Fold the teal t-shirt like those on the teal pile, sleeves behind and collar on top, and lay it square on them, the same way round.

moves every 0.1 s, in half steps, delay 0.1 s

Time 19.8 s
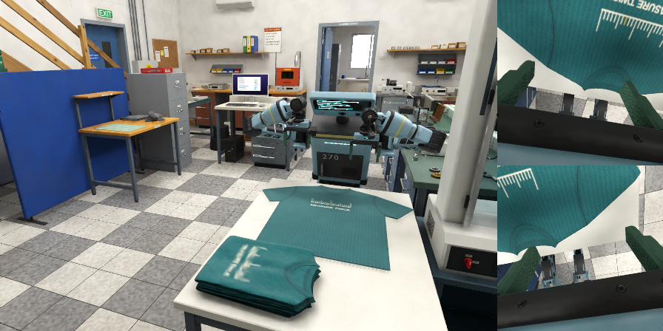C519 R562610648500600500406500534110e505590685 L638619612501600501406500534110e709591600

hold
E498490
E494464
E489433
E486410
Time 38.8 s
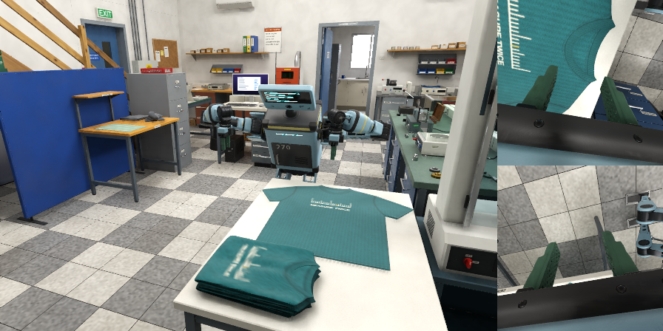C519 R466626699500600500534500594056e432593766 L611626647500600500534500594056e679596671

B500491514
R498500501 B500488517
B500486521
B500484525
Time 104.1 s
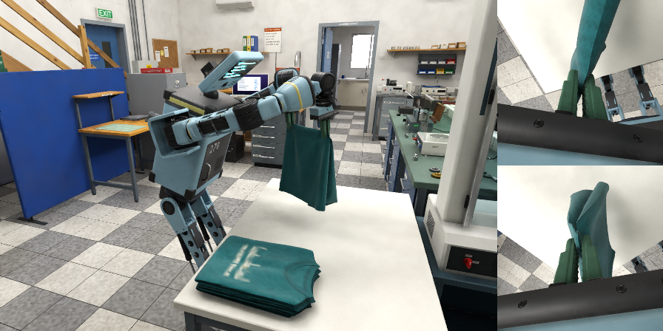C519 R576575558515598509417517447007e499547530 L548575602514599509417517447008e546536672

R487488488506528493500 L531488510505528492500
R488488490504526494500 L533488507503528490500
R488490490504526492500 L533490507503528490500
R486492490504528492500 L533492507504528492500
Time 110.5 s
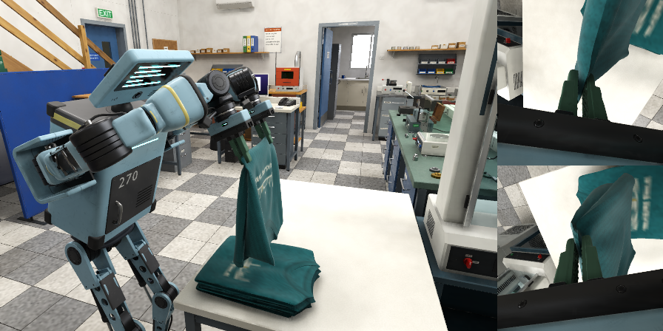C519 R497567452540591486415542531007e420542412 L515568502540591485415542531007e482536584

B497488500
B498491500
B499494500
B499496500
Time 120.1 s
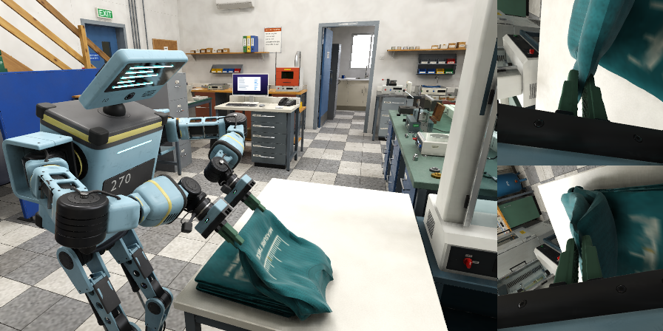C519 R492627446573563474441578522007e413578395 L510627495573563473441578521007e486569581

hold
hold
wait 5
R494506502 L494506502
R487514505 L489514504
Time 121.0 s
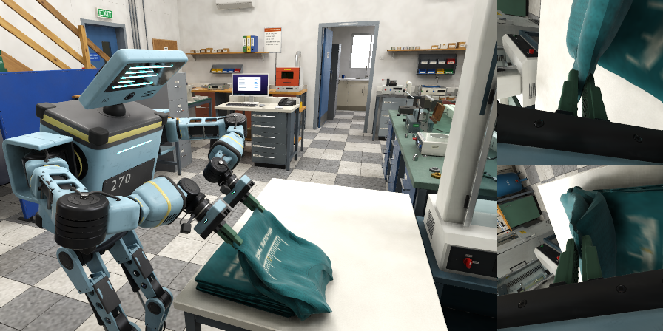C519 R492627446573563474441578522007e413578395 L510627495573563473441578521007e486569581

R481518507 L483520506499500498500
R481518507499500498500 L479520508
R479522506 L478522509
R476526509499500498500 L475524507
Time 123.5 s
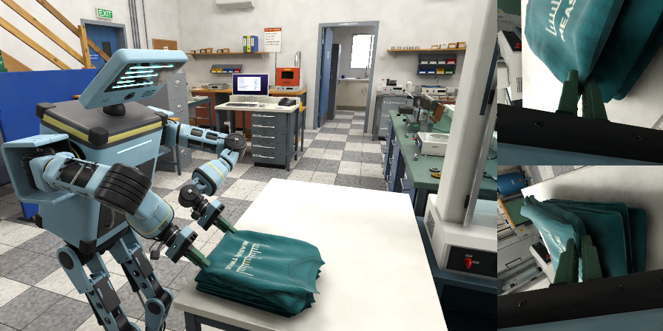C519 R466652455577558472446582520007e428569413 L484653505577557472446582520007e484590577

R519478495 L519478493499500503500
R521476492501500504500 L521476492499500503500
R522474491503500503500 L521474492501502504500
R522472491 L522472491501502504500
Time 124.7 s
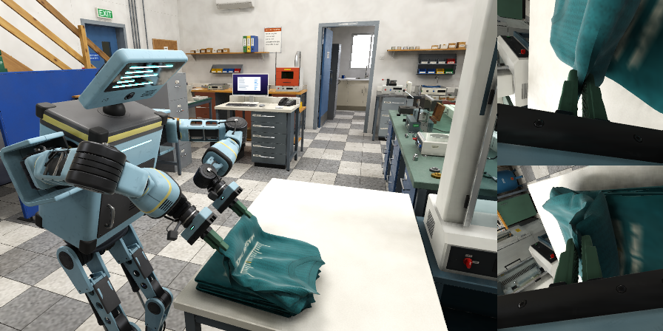C519 R482633450573564476440577522007e419552405 L500634499571564472440577522007e485573583

R534458487503498503500 L532458488
R532458490503498503500 L534458487500502504500
R532462488504498505500 L532462488501502508500
R534456487505496507500 L534456487500504506500
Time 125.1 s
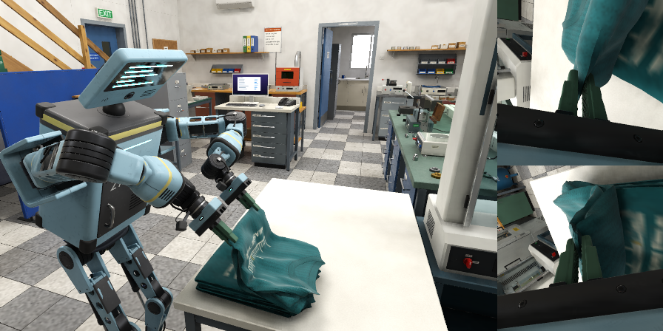C519 R489625448571567478437574523007e416546404 L506626496568567471437574523007e485567584

R534456489505496507500 L534456487500504506500
R532456490506498504500e489470504 L534456487499502509500
R534456487506498504500 L532456488499502509500e496470501
R534456487505496507500 L532456488498504507500
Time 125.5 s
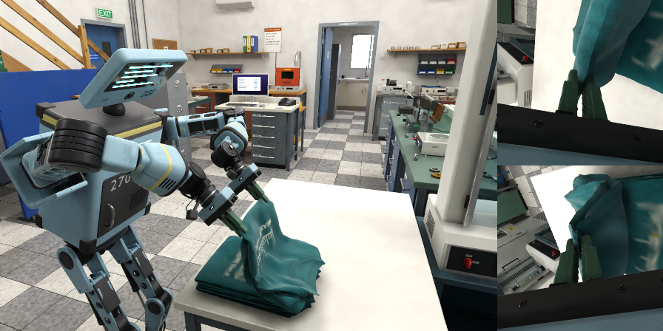C519 R496616445569571482434571524007e413540404 L514616493564571470433570524007e485561585

R534454489505496507500 L534454487498504507500
R532460490507498506500 L534460487501504508500
R534456487506498504500 L534456487500504506500
R532456488506496504500 L532456488498502507500
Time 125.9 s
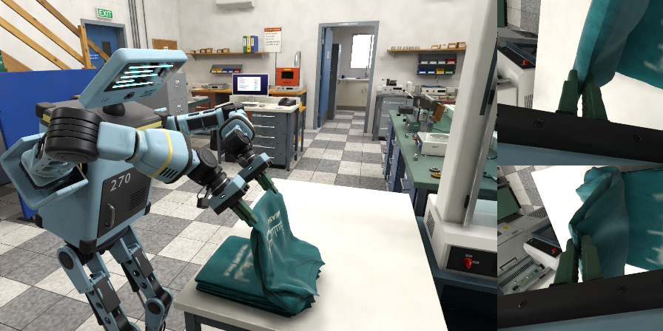C519 R503607443565574487430566526007e412536405 L521607491559574468430567526007e484556585

R532456488506496504500 L532456488499502509500
R531456490507498506500 L530456489499504509500
R529458491507498506500 L525458488499504509500
R522458491508496505500 L522458491497504510500
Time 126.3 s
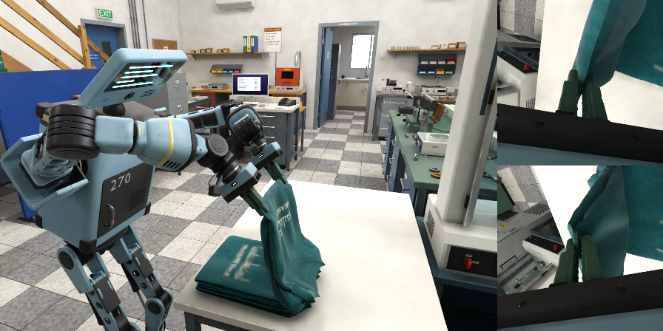C519 R511597440563577492427562527007e412534406 L528597488553578466427562527007e483553582

R519456493508494505500 L519456493495504510500
R515456494508494505500 L516456492495504510500e496480489
R516458496511496506500 L514456492497504510500e495480487
R515460494510496505500 L515458494497504510500
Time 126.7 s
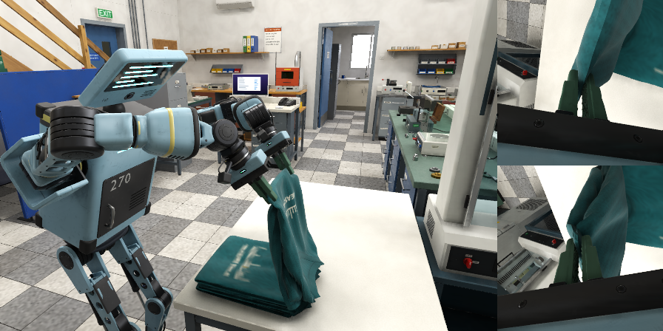C519 R515588439560580499423558528007e413535406 L532588486546580462423557528007e483550580

R513462495508496505500 L513462495497504510500
R510462498507498506500 L507462497497504508500
R504460500506498504500 L502460499498502507500
R499462503503498503500 L500462500500502506500
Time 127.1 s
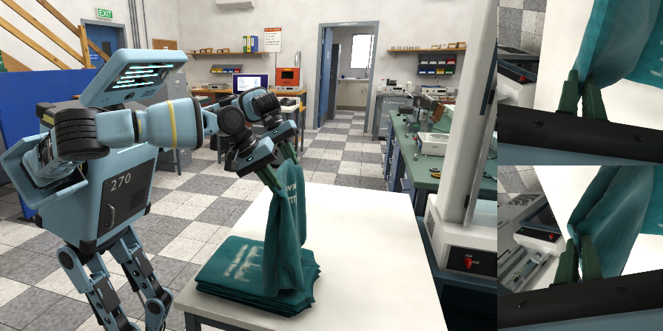C519 R518579438556583505420552529007e414536408 L535580485540582459420553529007e482548576

R497466499503498503500 L499466498500502506500
R499468498504500505500 L500470500
R500470500504500505500 L501470502500500504500
R501472502503498503500 L500470500500500504500
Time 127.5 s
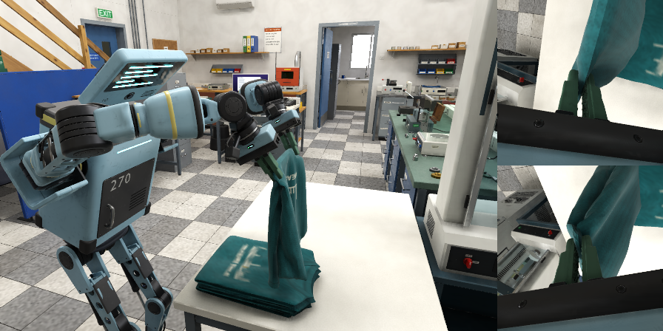C519 R518572438554584509418549530007e415535410 L535572485536584459418549530007e482546574

R501476502503498503500 L498476501500500504500
R500486500 L497486499
L500496500
hold
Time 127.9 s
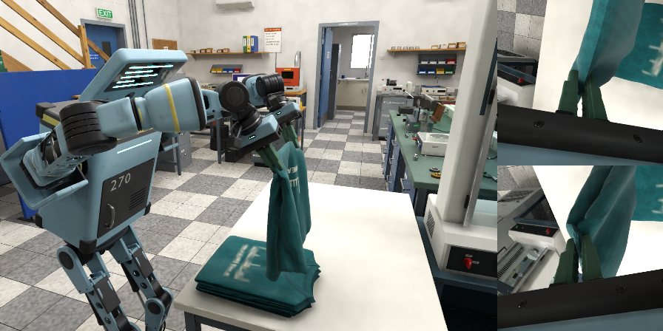C519 R518567438552585511417547530007e416534412 L535567485533585459417547530007e481544572

hold
hold
hold
hold
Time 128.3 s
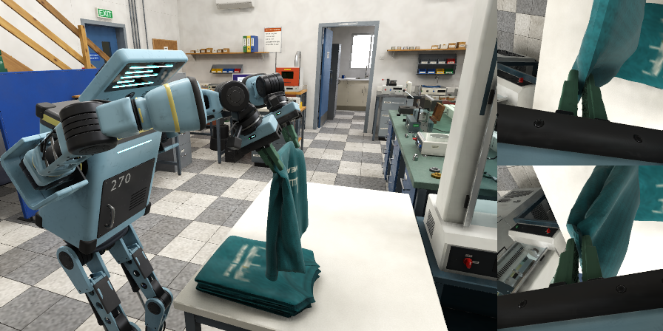C519 R518567438552585511417547530007e416534412 L535567485533585459417547530007e481544572

hold
hold
hold
hold
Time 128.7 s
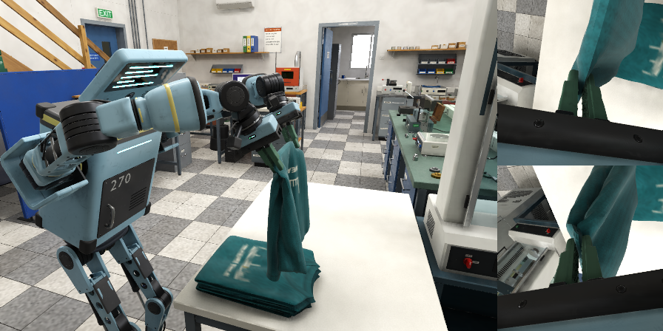C519 R518567438552585511417547530007e416534412 L535567485533585459417547530007e481544572

hold
hold
hold
hold
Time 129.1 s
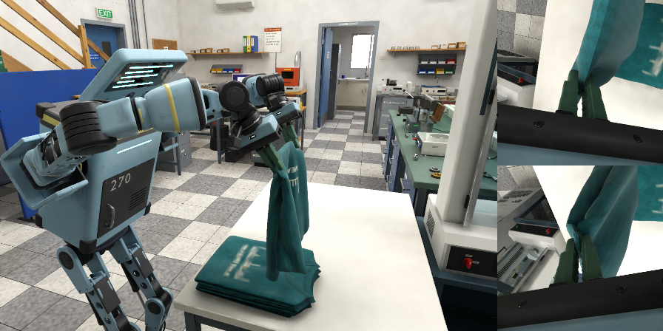C519 R518567438552585511417547530007e416534412 L535567485533585459417547530007e481544572

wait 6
R505502496499500498500 L507502497499500498500
R514504492498500494500 L514504492499500496500
R518506491497500493500 L518506491498500494500
R520506490497500493500 L519506493497502493500
R521506492497500493500e504502505 L521506492497500493500
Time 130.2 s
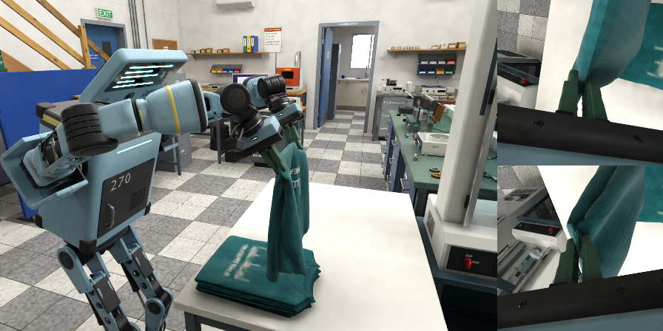C519 R520568437555583509419550529007e417535412 L537568483536583458418550529007e481545571

R521506494497500493500 L521506494497500493500e500500496
R522506491497502493500 L522506491497500493500
R522506490497502493500 L522504491496500491500
R524512491497500493500 L524512491496500491500
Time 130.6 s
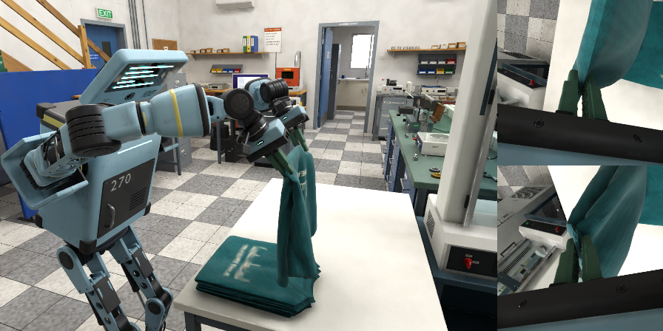C519 R525569435559580507422555528007e418535413 L542569482540580456422555529007e481545570

R526508490496500491500 L527508492496500491500
R527506492498500488500 L527508492496500491500
R528508489498500488500 L526510490496500491500
R528510489496500489500 L528508489496500489500
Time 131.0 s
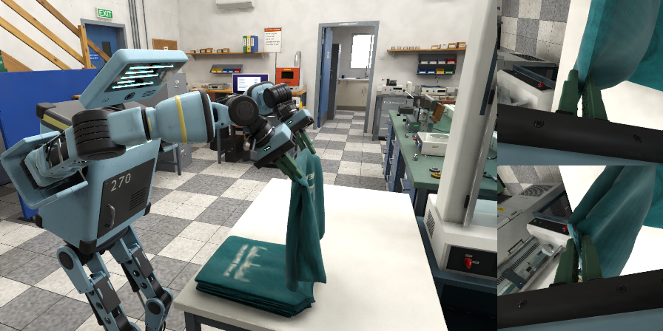C519 R531571433564576506425561527007e420538414 L548571480545576454425561527007e482548568

R528510489496500489500 L530510489496500489500
R526516490496500489500 L526516490496500489500
R524522491496500489500 L522522491496500489500
R521526492496500489500 L521526492496500489500
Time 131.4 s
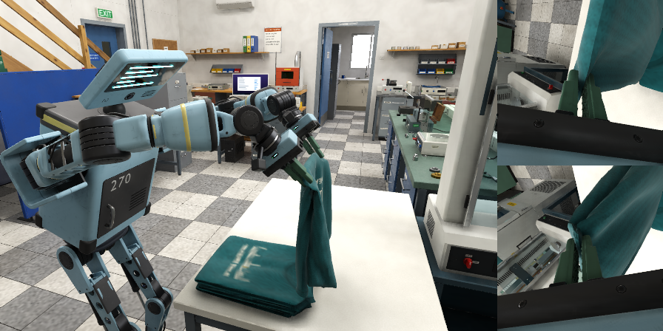C519 R537574431570571504430567525007e422541414 L554574477551571452430567526007e483551566

R519530493496500489500 L519530495496500489500
R515532494496500491500 L516532496496500491500
R509534496497500493500 L509534496497500493500e503512507
R499534498 L500534500
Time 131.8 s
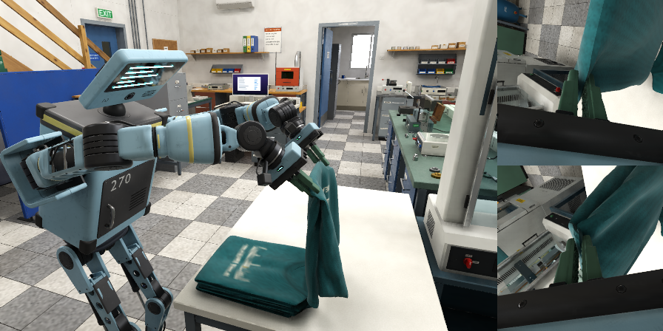C519 R541580430575566502436573523007e423545414 L558581476556566450436573524007e484555566

R490532502 L491532504499500496500
R479530508 L478530509
R471526513499500498500 L470526511
R464518514 L464518514
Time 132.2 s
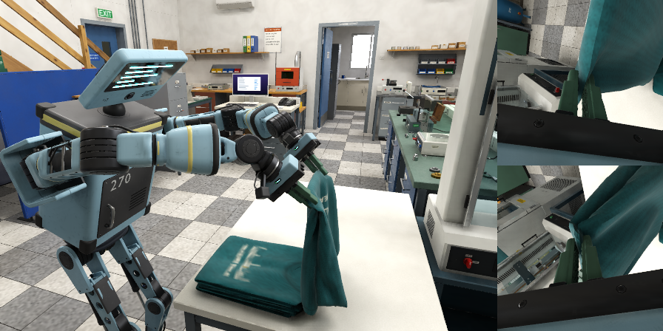C519 R539588430576565501437574523007e422546411 L556588477558564450437575523007e484557570

R463516514e477478483 L463518514
R463516514e475476486 L462516512
R461516515499500498500 L462516512499500498500
R461516515 L463516514
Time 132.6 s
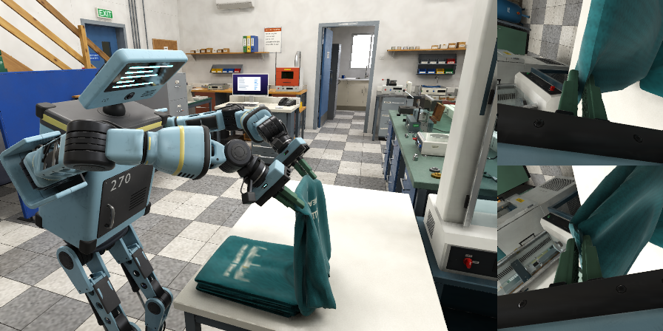C519 R531592433577564501437575523007e417542407 L548592480558564450438575523007e485558578

R461518515 L461518515
R463520514499500498500 L462522512499500498500e497500527
R464524514 L464524514
R466526513 L466526513
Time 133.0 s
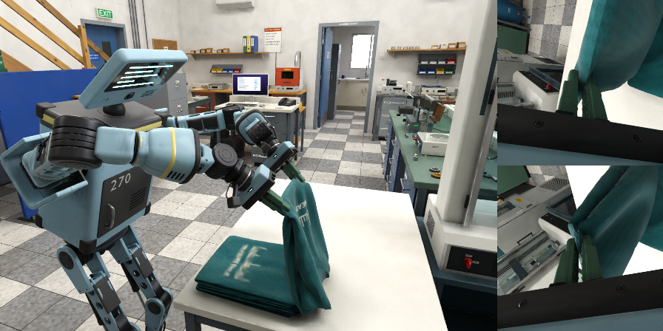C519 R523596436578563501438576522007e413539404 L540596483559563449438576522007e484559584

R468528510500502500500 L466530513
R468530512 L466530511502498499500
R466530513497502499500 L466530513
R466530513e494510489 L468530512501498497500
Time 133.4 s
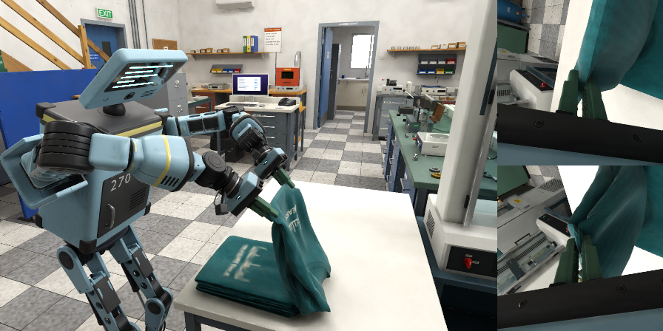C519 R515602439578563500439576523007e410542400 L532602486560563450439576522007e484561588

R466530511 L468530512
R466530511 L466528513
R466530513498502501500 L466530511
R468530512497502499500 L468530512501498497500
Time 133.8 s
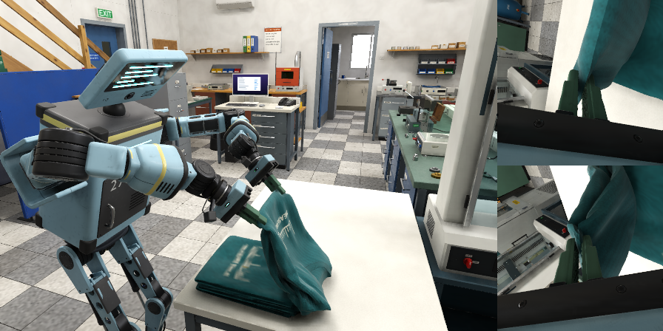C519 R508608441578563499439576522007e409545397 L525609488561563451439576522007e484565591

R468530512497502499500 L468530512
R469532510497502499500 L470532511501498497500e500512504
R470532511497502499500 L472532511501498497500
R472534511497502499500e503514497 L472534511502498499500
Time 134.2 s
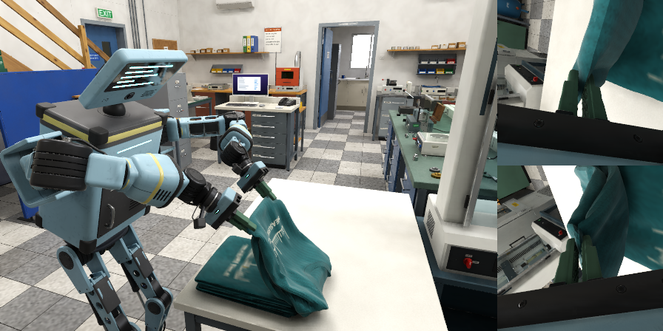C519 R501615444578562496440577522007e408549395 L518615491562562452440577522007e484568593

R472532511497504499500 L470534511502496499500
R471532509 L472530511501496497500
R471532509497502499500 L472532511501498497500
R471532509497502499500 L472532511501498497500
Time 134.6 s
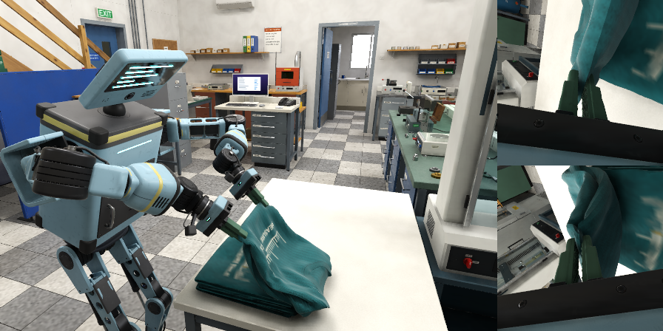C519 R495622446579562494441578522007e409553395 L512622493564562454440577521007e484572593

R474532510497504499500 L474532510501498497500
R474530510 L474530510501498497500
R474530510498502501500 L474530510501498497500
R473530508497502499500e508516505 L474528510501498497500e502514493
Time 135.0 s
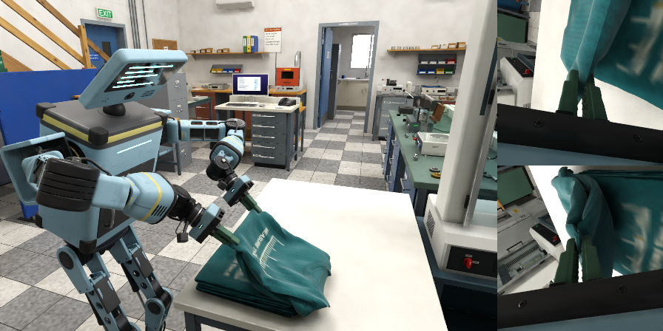C519 R489629448579561491442578522007e410559394 L506629496566561456441578521007e484577593

R474528510497502499500e511516506 L474530510502496499500
R476528509497502499500 L475528507
R476526509497502499500 L477526507501498497500
R476528509497502499500 L476526509501498497500
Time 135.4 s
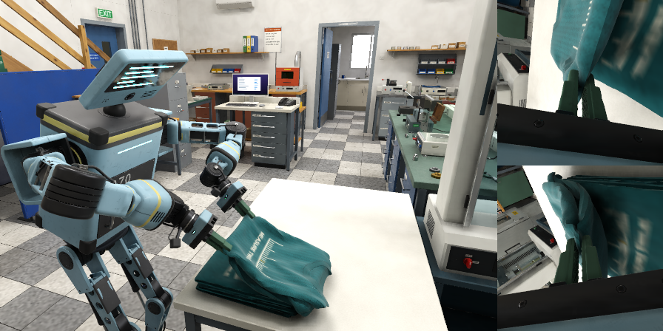C519 R483635450579561489442579521007e412563395 L500635498567561458442578521007e484581592

R478524509497504499500e513512512 L476524509501498497500
R478522510e533470537 L480522510501498497500
R480520516e561412582 L483520506500498496500
R482520509496502500500e569394615 L482522509501498497500
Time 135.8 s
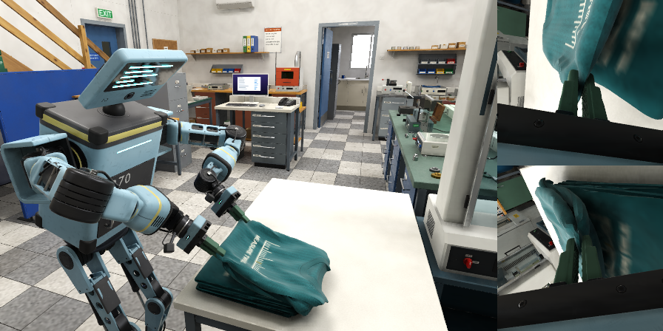C519 R478640452579560487443580521007e416563399 L496640499569560460443579521007e483585591

R484514502e550428597 L482518509501498497500
R480518503496504501500e528482551 L479520508501498497500
R479524506498504501500e519516521 L477526507501496497500
R485514506497504499500 L481516505
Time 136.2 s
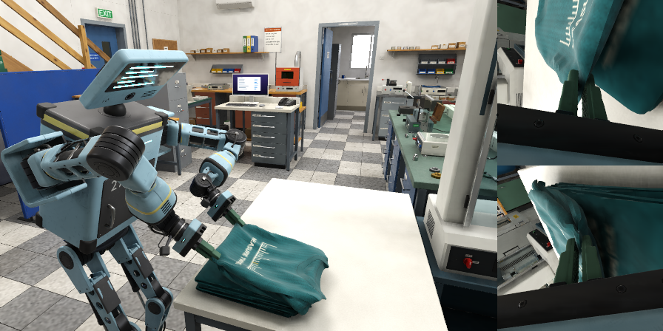C519 R474645453579560484443580520007e427549417 L491645501570559461444580521007e483589590

L481518507501498497500
L483516506
hold
L498502501
